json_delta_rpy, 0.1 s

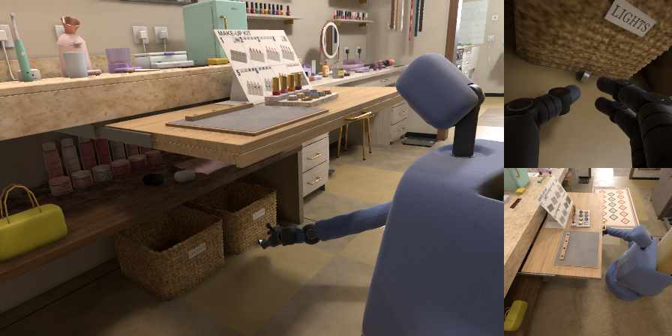R 1003 -155 102, 86 -18 -47, 4 -91 41, 20, tips 0 -21 177, 15 21 178, -15 21 178. Base. Camera -297 742 987, 80 -51 -31, -55 -83 -7

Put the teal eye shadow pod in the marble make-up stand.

{"arm": {"position": {"x": 10.6, "y": -1.9, "z": -7.6}, "rotation": {"roll": 0.0, "pitch": -0.2, "yaw": 0.2}}}
